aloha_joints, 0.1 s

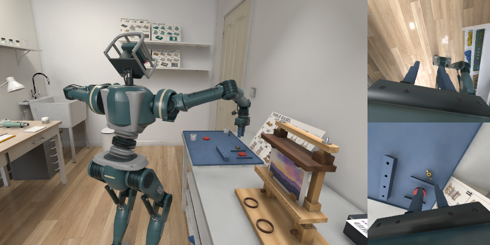R joints -24 113 -4 79 -62 68 -74, 384 -595 112, -1 0 -100, 88 -47 -1, 28. L joints 103 82 -94 128 98 -97 46, 329 333 166, -1 0 -100, 0 -100 0, 46. Torso joints 351. Base. Camera -822 -610 514, 91 31 -28, 34 -94 3
[1.801, 1.438, -1.638, 2.233, 1.702, -1.685, 0.798, 0.42, -0.417, 1.966, -0.066, 1.376, -1.085, 1.185, -1.297, 0.26, 0.351, 0.000, 0.000, 0.000]

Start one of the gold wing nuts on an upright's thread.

[1.801, 1.438, -1.638, 2.232, 1.702, -1.684, 0.797, 0.42, -0.569, 1.952, 0.032, 1.374, -1.099, 1.113, -1.406, 0.26, 0.351, 0.000, 0.000, 0.000]
